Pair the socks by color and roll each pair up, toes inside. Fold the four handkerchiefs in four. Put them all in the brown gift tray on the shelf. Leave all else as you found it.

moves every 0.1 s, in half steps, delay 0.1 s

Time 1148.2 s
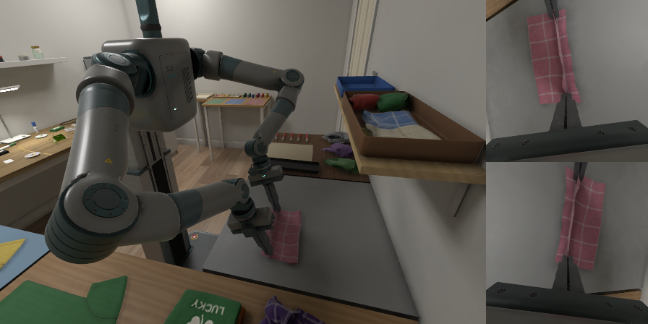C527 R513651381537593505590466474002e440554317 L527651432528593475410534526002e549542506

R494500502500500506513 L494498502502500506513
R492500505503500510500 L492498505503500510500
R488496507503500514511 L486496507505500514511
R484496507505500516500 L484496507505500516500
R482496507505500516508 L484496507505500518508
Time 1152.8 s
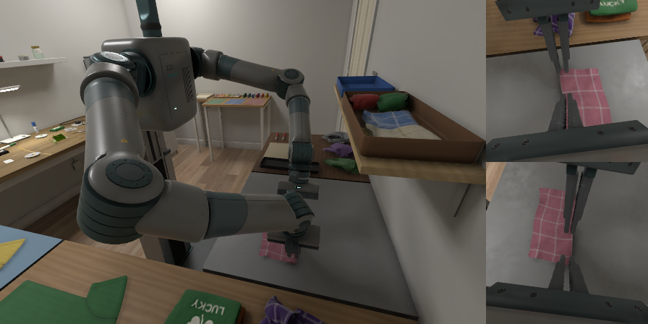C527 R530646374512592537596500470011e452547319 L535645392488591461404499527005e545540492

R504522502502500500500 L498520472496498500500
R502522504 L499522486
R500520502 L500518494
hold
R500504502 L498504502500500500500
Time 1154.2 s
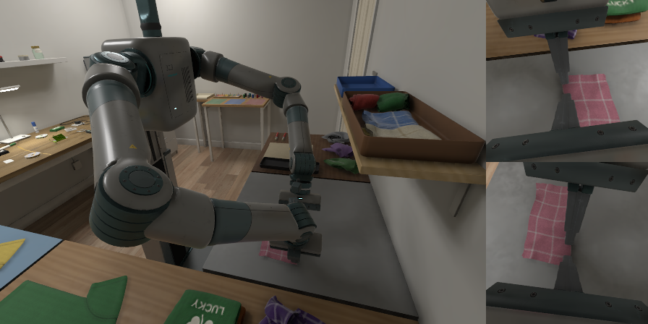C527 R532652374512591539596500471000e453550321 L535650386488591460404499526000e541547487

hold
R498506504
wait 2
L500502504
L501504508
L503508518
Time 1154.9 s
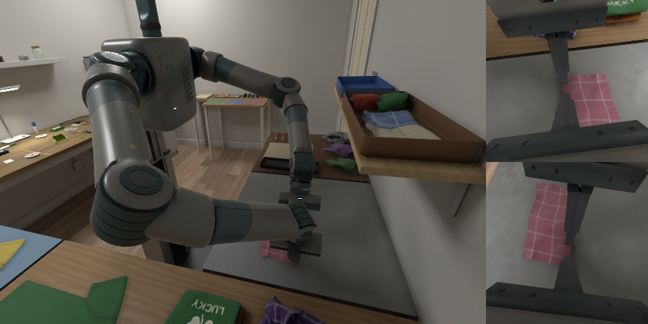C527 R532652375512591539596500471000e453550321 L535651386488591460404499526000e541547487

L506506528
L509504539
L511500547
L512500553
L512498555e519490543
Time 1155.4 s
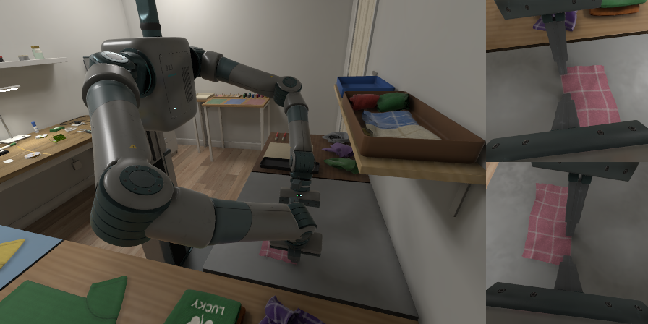C527 R532652375512591539596500471000e453550321 L537652393488591460404499526000e543547492

L512498557e519490543
L512500557e517492543
L512500555e513496547
L514498555e513494543
L512500555
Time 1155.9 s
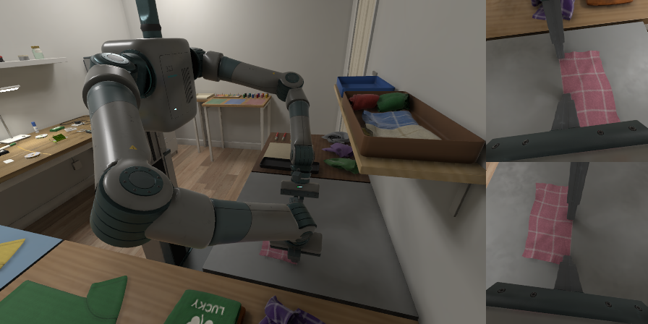C527 R532652375512591539596500471000e453551321 L539652405488591459404499526000e548544502

L512500557
L512500557
L512500557
L512500555
L512500555
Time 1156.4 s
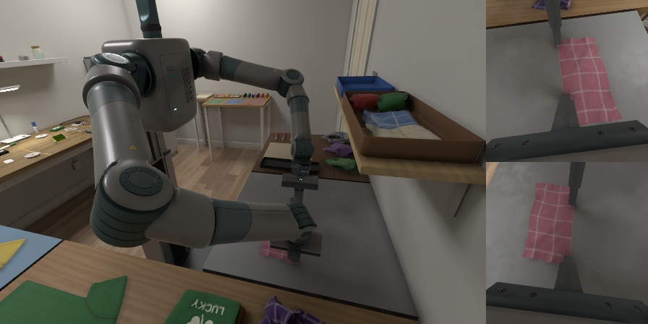C527 R532652375512591539596500471000e453551321 L543652418488591459404499526000e551542515

L512498555
L512500555
L511500547
L507500536
R496508502 L504500522
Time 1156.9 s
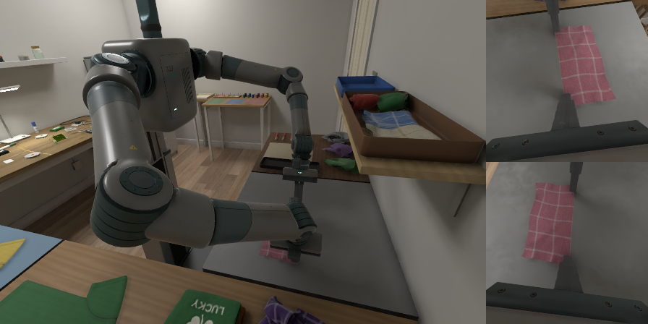C527 R532652375512591539596500471000e453551321 L545652429488590459404499526000e552541525

L501500512
hold
hold
hold
R496502502 L498496502500500500510
R496494502 L498492502502500500508
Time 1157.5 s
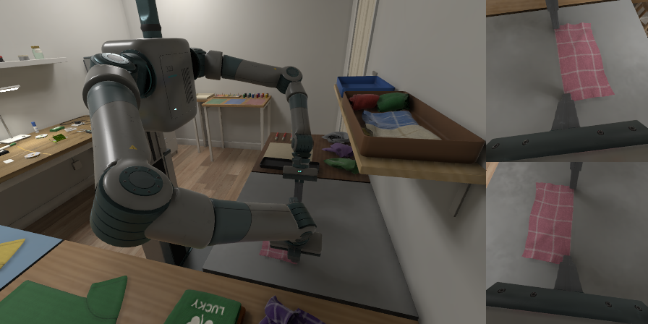C527 R532652375512591539596500471000e453551321 L546652430488591459404499526000e552541526

R496482500500500500500 L498482502
R494468500500498496510 L498472502504502498503e505472488
R486460507503496490507 L496468504506502498500
R477462514505492482500 L496468504508500497505
R465472519508488475500 L496474502508500497500
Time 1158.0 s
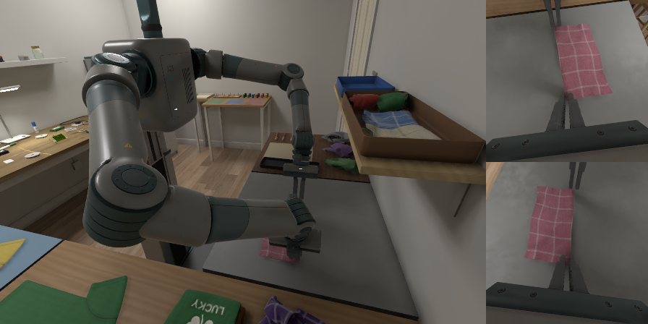C527 R531647375515591540596497472004e448548318 L546648430488592462404499527014e553535525

R460478525510486469505 L496478498508500497507
R456482527512484465500 L494484496508500497500
R454482529511484463505 L492488495508500497507
R452482532511484461500 L491490493508498497500
R450484534509486461503 L491492491510498497507
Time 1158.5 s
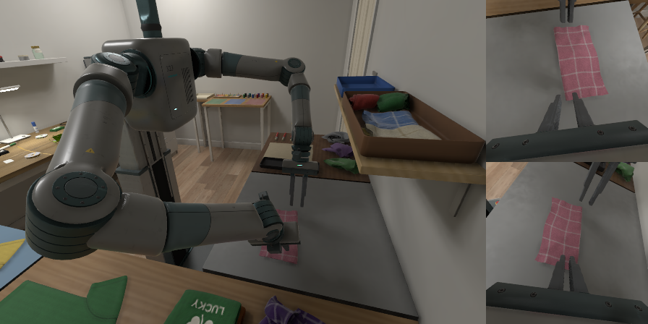C527 R522643380531582549595475482011e431548313 L545644429490594468404499527028e553531520

R448484534505486460500 L489492491510500497500
R446484534503488460503 L491492491510500497507
R444486536503490460500 L491492491508500497500
R443488538501490462504 L491492493508498497507
R448492536500492466500 L494494494508498497500
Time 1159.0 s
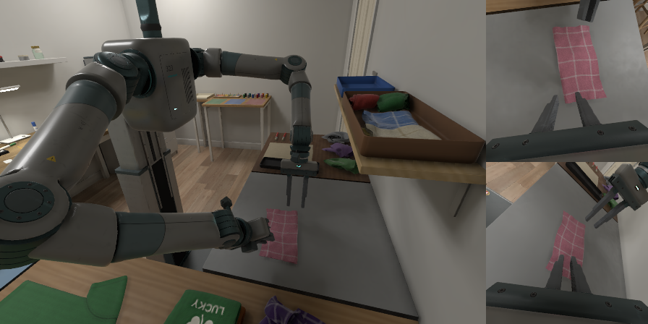C527 R510640387549567555584448489021e415548312 L543642427492596475403499526049e553528513

R454494533498494470500 L494494494508500497500
R458496531498496472505 L496496496506500498507
R462496531498498476500 L494496496504500498500
R466496527499500480500 L494496496504500498500
R470498522499502484500 L494496496
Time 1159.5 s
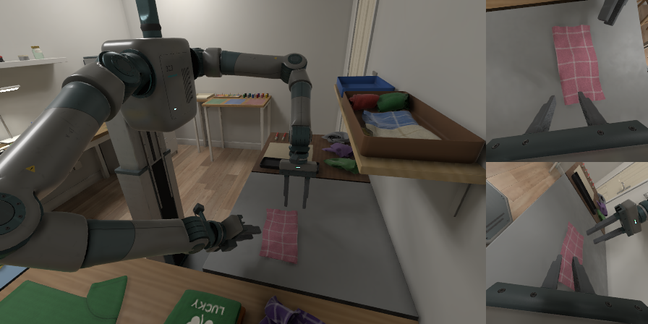C527 R501639393560556557571430493026e402554314 L542642425494598479403499525056e552527509

R471500520497502484500 L496496498504500500500
R471500520497502484500 L496496498504500500500
R472502522497502484504 L496496496504500500504
R470502522497502484500 L491496493504500498500
R468504522497504482500 L491498491
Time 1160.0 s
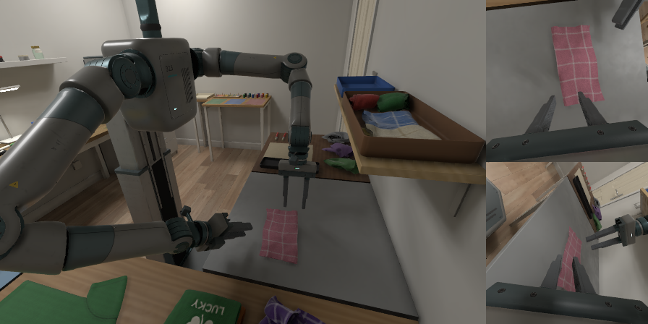C527 R495639397567549555562422494030e388562320 L541641424494598482403499525060e551526505

R468504522497506482500 L491498489504498498500
R466506523495506482504 L491498487
R462508525495508482500 L487498481504500500500
R456512529493512480500 L482500473506500498503
R450516532492516478504 L478502468506500498504
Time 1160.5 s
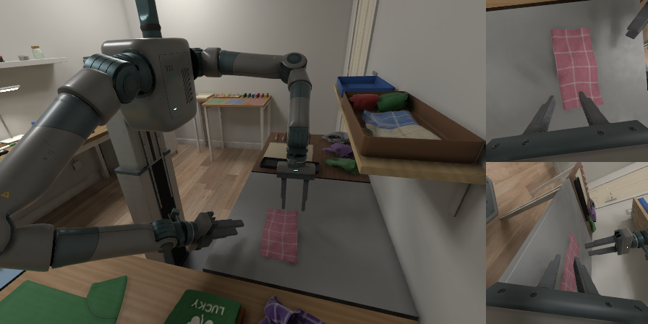C527 R487641401576541551551414494034e370572332 L539641420495599485403499525061e550526499

R444520534490524477500 L473502460508500497500
R438526536486528477504 L473502454508498497500
R439528538484534479500 L470502450508498497500
R440528536483536483503e392538678 L468502450508498497503
R444530534483536487500e410528677 L470502450508500495500
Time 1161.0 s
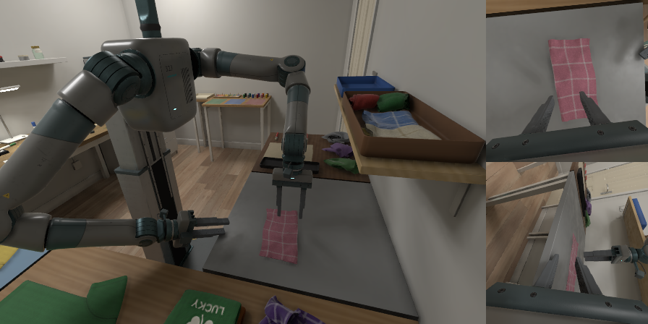C527 R475645408590530531533406494043e343584366 L533642410497600491403499524067e545528485

R440544536484536495504e430516667 L470502450508500495500
R435552541486532501500 L468502450508500497500
R429562545491528509506 L468502450508500497500e462526439
R437550539495522510500 L468508452508500497500e463542453
R475516516494516504500 L471512456506498498503e463550459
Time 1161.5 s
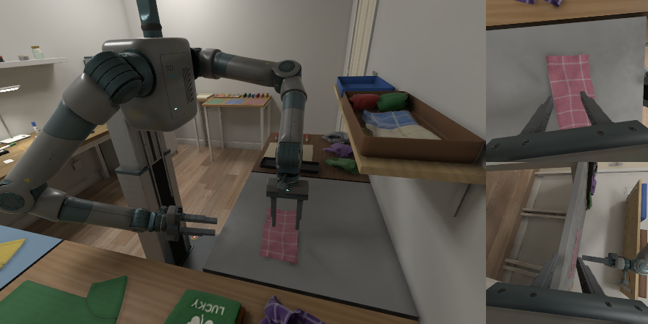C527 R464653415597525502525403499048e331586399 L527643399499600498403499524067e537533471

R491506509 L479524463e466548466
L484532469e468540468
L486532479500500498500e474532476
L487526485
L494520494
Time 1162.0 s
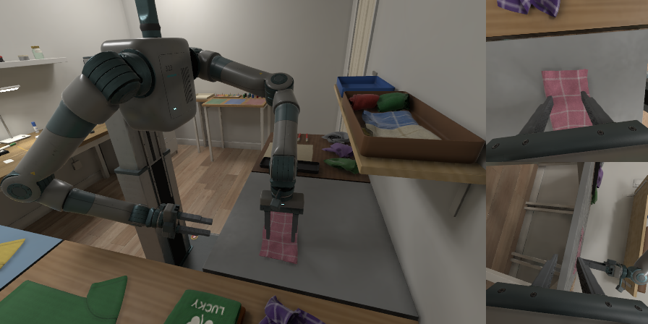C527 R462654416596526497526404500048e330586404 L523649391500600501403499523070e530542465

L498518500e492528501
L500514502e494530506
L500510502e497526508
R500500502 Le498514506
hold
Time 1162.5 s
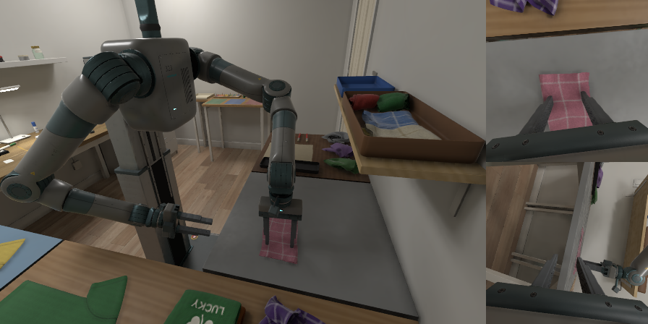C527 R462654416596526497526404499048e330586404 L522653390500600500403500523070e529547466

hold
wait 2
L500500502
L498504502
L498504502
L498504502
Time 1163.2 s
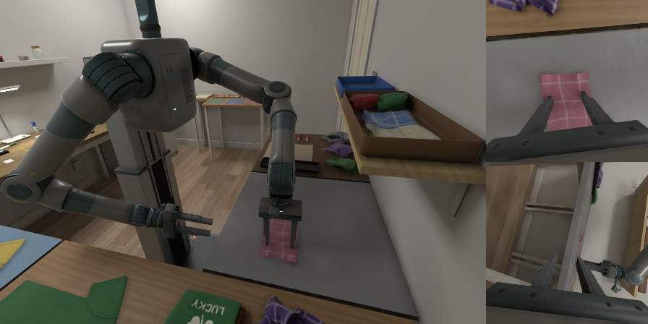C527 R462654416596526497526404499048e330586404 L522653390500600500403500523070e529547466

hold
hold
hold
L496504502500504500500
L492504505500508500500
L486504507500514500500
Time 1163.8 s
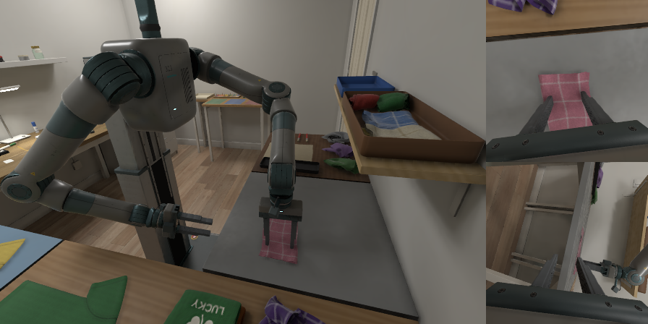C527 R462655416596526497526404499048e330586404 L522653390500600500403500525070e529547466

L481504509500520498500
L475504512500526498500
L471504512500530500500
L471504514500532500500
L471502514500534500500
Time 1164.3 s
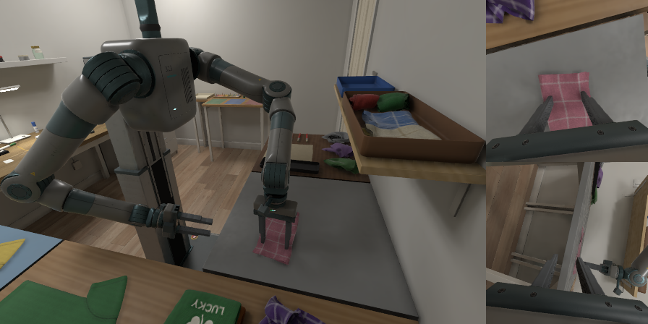C527 R462654416596526497526404499048e330586404 L517653392500600500410500543070e530547466

L471502514500534500500
L471504512500534500500
L471504512500534498500
L469504514500534498500
L469504516500532500500
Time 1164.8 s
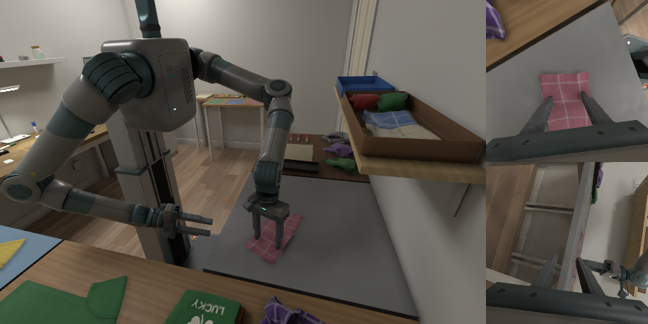C527 R462654416596526497526404499048e330586404 L511653394500600500423500564070e530545467

L469504516500532500500
L471504518500532500500
L469502518500534500500
L469504518500534500500
L469504518500534500500
